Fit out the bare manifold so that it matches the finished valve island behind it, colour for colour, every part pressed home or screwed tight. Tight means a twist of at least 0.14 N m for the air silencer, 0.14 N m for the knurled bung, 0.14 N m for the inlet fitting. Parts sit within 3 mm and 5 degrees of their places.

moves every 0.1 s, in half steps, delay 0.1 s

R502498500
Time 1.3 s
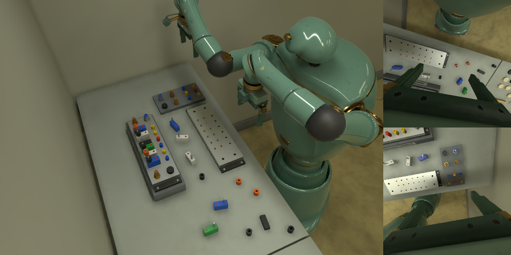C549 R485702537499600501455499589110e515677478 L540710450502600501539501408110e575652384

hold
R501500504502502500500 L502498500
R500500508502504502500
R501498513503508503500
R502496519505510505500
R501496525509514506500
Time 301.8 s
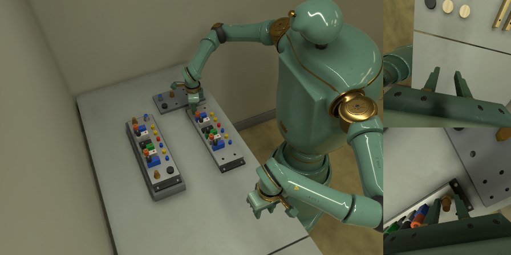C549 R487772514499600501476499597033e520711578 L546737366501600498406501467036e612695344

R500500502500400500500
R500500500500400500500
R502498500500400500500
R502498500500400500500
R502500498500398502500e506516496
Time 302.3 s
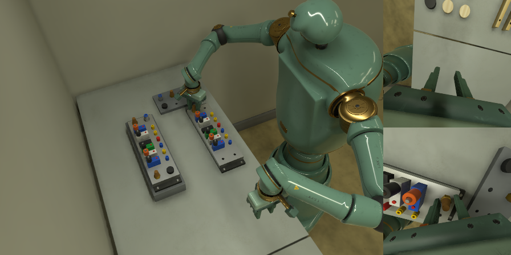C549 R487772513499600500413499549033e521713578 L546738366501600498406501467036e612695344

R500500498500400502500
R502500500500400500500
R500498502502400500500
R500498500500400500500
R500498500500400500500
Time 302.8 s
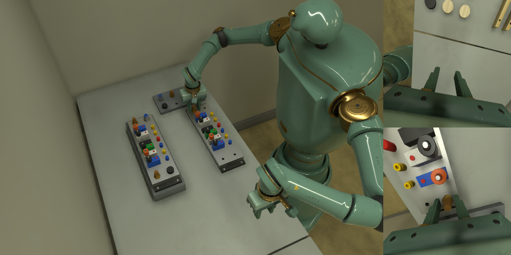C549 R487772513499600499408499461033e522716577 L546738366501600498406501467036e612695344

R500500500500400502500
R500500500500400502500
R502500500500400500500
R500498500500400500500
R500498500500400500500e506516496
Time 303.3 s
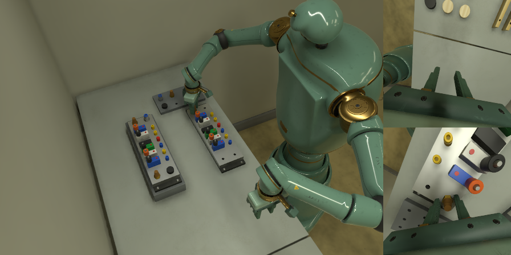C549 R488771513500600499484499401033e523719577 L546738366501600498406501467036e612695344

R502500502500402500500
R502500502500402500500
R502498500500408502500
R500498498500418502500
R500500500500436500500
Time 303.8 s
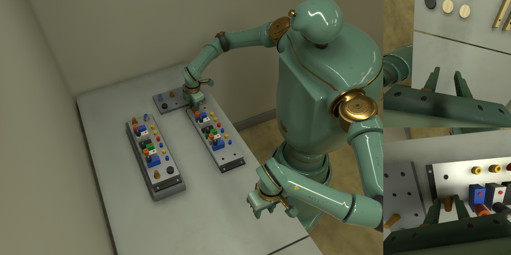C549 R488771514501600499564499423033e524722576 L546738366501600498406501467036e612695344

R500500500500454500500
R502500500500474500500
hold
hold
hold
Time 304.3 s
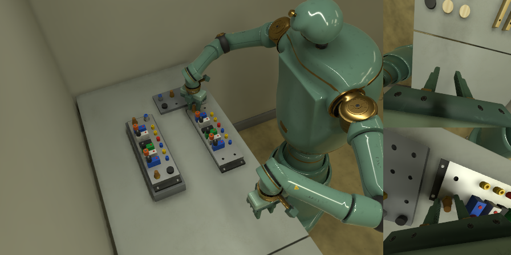C549 R488772514501600500584499445033e524722576 L546738366501600498406501467036e612695344

R500498500500500500496
hold
R500498498
R500498500500500500496
hold
